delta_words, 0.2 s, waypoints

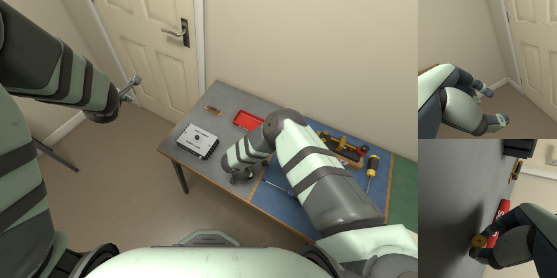R 170 731 390, 64 68 35, -48 -1 88, 6, tips 13 26 105, 13 53 105, 6 37 56, -8 34 50. L -262 417 417, 19 83 53, 81 18 -56, 18, tips 13 -18 105, 13 -61 106, 6 -37 62, -9 -34 55. Base. Head 0 58. Camera 746, 0 85 53, 100 0 0

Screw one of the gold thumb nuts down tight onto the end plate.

R right 1 up 8 tipaway 0 close 6t500508498i501494498m500500499r500500499 L right 0 tipaway 0 open 1t500500500i500499500m500500500r500500500 E499499
